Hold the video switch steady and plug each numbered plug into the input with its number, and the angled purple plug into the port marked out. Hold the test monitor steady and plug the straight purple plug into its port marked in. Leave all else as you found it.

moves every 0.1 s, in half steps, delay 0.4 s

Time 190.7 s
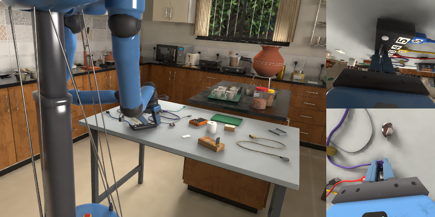C517 R505637605526595516552500415019e475585518 L487632594558574535448500585012e374587568

hold
R503502502
R502502501501500498512
hold
R502502501
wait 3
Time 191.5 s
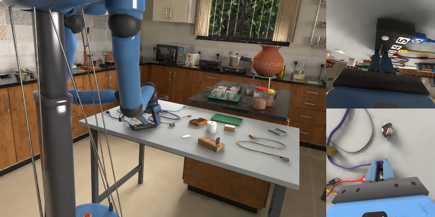C517 R505637605527595517552500415019e475585517 L487633594557574535448500585012e374587568

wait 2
R502498501
R498484499
R493468496 L496532500
R491446495 L497520501
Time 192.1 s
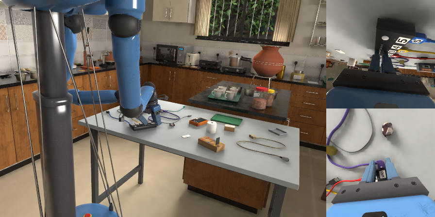C517 R505637605527595517552500415031e475585517 L487633594557574535448500585012e374587568

R492432498499504502500 L500502500
R495436511506522509500 L500478500
R498446522515540514500 L500450504497498501500
R500462526518552516500 L493430519494490501500
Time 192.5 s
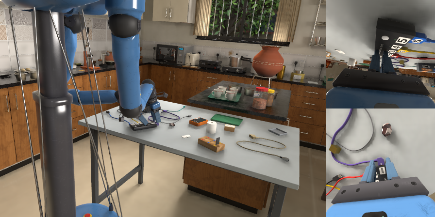C517 R503631604527595517552500415031e475586517 L487633594557574535448500585012e374587568

R503476530520556517500 L483426539491478504500
R506482532519558519500 L472444565486464503500
R507484530519558519500 L463466587482452503513
R505486529519556519500 L459480597480448502500
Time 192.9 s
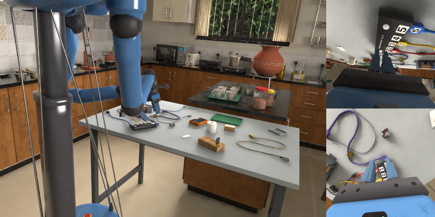C517 R503618607524595519532510406031e475585520 L487625595555577534446501584012e375587568

R503488530518556520500 L457486600482446503532
R503488530518556520500 L455492604483446504500
R504490528517556522500 L455498604485446502500
R504492528517556522500 L456504602486444503500
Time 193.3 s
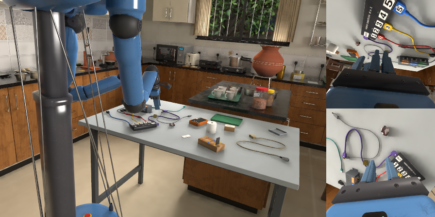C517 R504613614520595523486526404031e477582525 L480614611542582539424509565012e381588566

R504492528517556522500 L459508601488444504500
R504494528517558522500 L464508597492444505500
R503494533517558522500 L468508591494444506500
R502492534516556524500 L470506583493446507500
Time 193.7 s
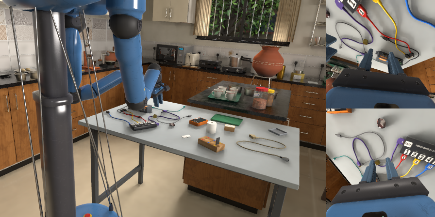C517 R505611621515595528443532424031e479581529 L471613633525588541405514528044e392589567

R504492535516556524500 L473506575495446509500
R506490539516556524500 L475506567498446508500
R506488539516556524500 L478506559498446508500
R506488536515552521500 L478504555499446506500
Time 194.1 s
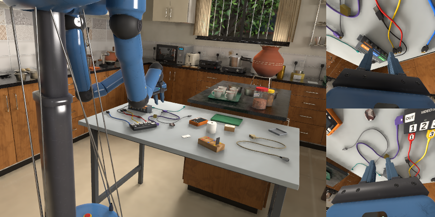C517 R505610627513593534412526461031e480579533 L463615654504591540402511486044e404589577

R504492531512544519500 L478504550500448507500
R504494524508532514500 L480504544500452507500
R503496514504520509500 L483504534500460507500
R501498506502510504500 L487502525501470506500
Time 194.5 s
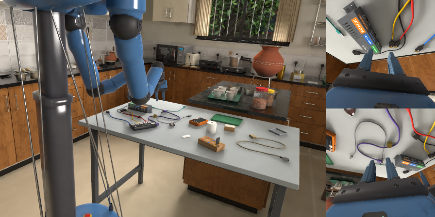C517 R507607636512591540401511504031e482576537 L458616669483592534416504446044e415585590

R500498500502504501500 L492500516501482503500
L496500507500492500500
L500498500500498500500
hold
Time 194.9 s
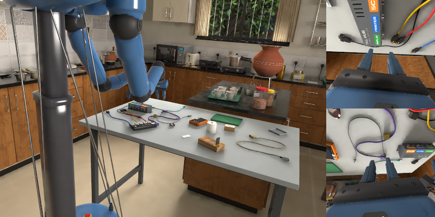C517 R507606641512590542404501526031e482574541 L453617678468591526439500421044e422580601

R500500500
hold
hold
R498500499
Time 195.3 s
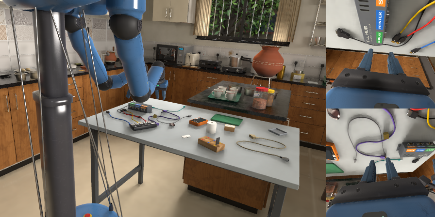C517 R507606641512590542404500527031e482574541 L453617679465591524444500417044e424578604

R497498498
hold
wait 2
B501498500
B505493500
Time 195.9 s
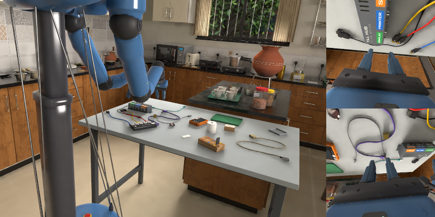C517 R507606641512590542404501527031e482574541 L453617679465591524443500418044e424578604

B510486500
B516479501
B521472501
B525466501
B528462501
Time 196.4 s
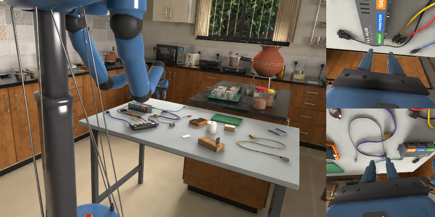C517 R509606640513590542404501527031e484574540 L455617679466591524443500418044e425578604

B531459501
B532457501
L500500500 B532456501
B532457501
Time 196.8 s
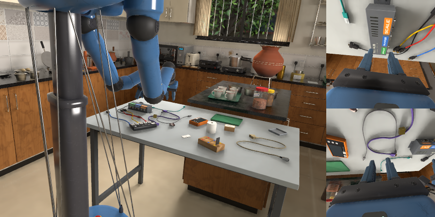C517 R525606637512590542404501527031e498574538 L471617676465591524444500417044e440578601

B531459501
B528461501
B525466501
B521471500
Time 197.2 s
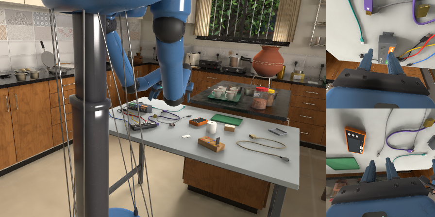C517 R549606634512590542404501527031e521574534 L494617672465591524444500417044e463578597

B516478500
B511485501
B506492500
hold
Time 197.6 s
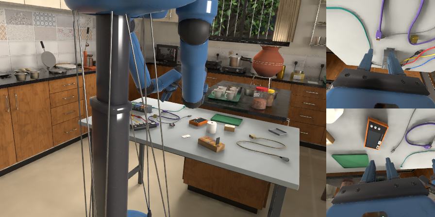C517 R569606630512590542404500526031e542574531 L514617669465591524444500417044e484578593

hold
hold
hold
hold
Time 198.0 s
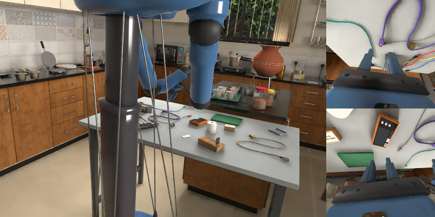C517 R576606629512590542404500526031e551574529 L521617667465591523444500417044e493578592

L504518500
L504538500
L504542500
L504534500
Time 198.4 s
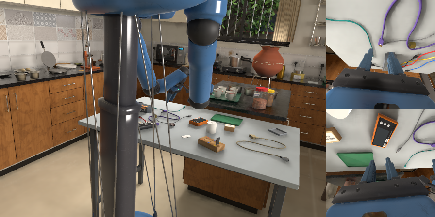C517 R575606629512590542404501526031e551574529 L521617667465591523444500417044e492578592

L504520500502500501500
hold
hold
hold
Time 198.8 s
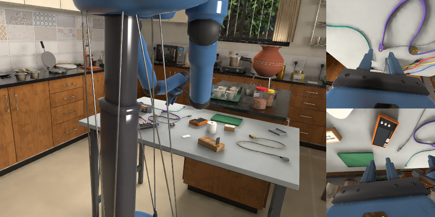C517 R575606629512590542404501526031e551574529 L522625668465591523444500417044e493578592

hold
hold
hold
hold
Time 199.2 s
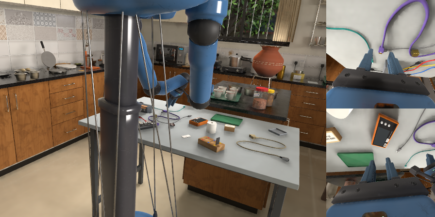C517 R575606629512590542404501526031e551574529 L522626668464590524444500417044e493578592

L488514504501498503493
L476528509502496504490
L475534510502498504500
L478534510502498504500
L483530508
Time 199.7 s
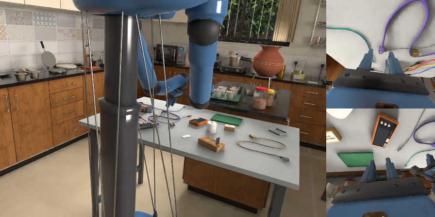C517 R575606629512590542404501526031e551574529 L522627668464590524444500417044e493578591

L489524507
L495512504
L497504501
hold
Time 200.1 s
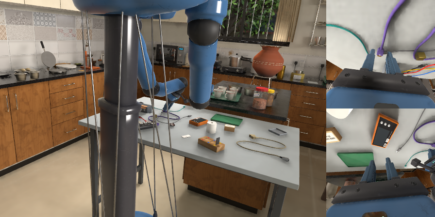C517 R575606629512590542404501526031e551574529 L517635670461589524446500416034e492578592

hold
hold
hold
hold
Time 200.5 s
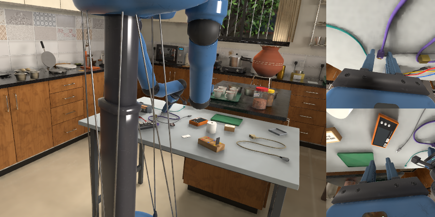C517 R575606629512590542404501526031e551574529 L515637671461589525446500416034e491578592

L501498498502500501500
L503496499502500504500
L503498499503500507500
L503498499504500505500
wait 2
L498500499500500500466
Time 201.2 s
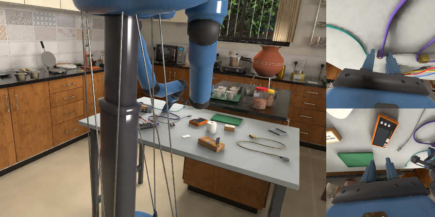C517 R575606629512590542404501526031e551574529 L516637671459588526446500416034e491578592

hold
hold
hold
hold
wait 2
